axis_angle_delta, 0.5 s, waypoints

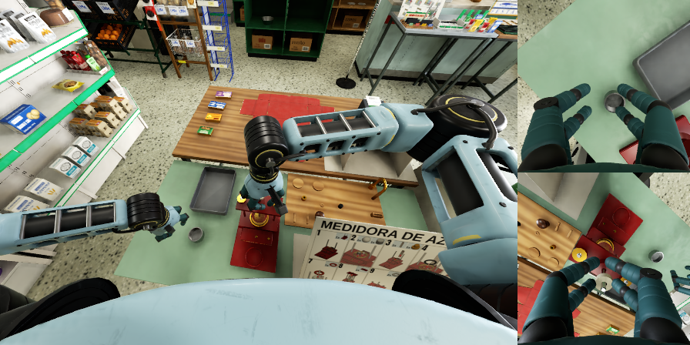R 320 -16 297, 0 0 -100, -41 91 0, 6, tips 19 -13 129, 19 10 128, -19 19 131, -19 -19 131. L 308 294 129, 15 15 -98, 71 -71 0, 36, tips 19 26 131, 19 -26 131, -19 -26 131, -19 26 131. Base. Camera 123 0 730, 55 -1 -84, -2 -100 0

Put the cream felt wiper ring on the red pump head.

right position: -0.1 0.0 -3.1; rotation: 0.86 -0.50 0.04 0.1; gripper: 0.6; thumb: 0.0 -0.1 0.0; index: 0.0 0.0 0.0; middle: 0.0 -1.0 -0.3; ring: 0.0 1.0 -0.3
left position: 0.0 -0.1 0.1; rotation: 0.59 0.77 -0.25 0.3; gripper: 3.6; thumb: 0.0 0.0 0.0; index: 0.0 0.1 0.0; middle: 0.0 0.0 0.0; ring: 0.0 0.0 0.0
base: 0.0 0.0 0.0
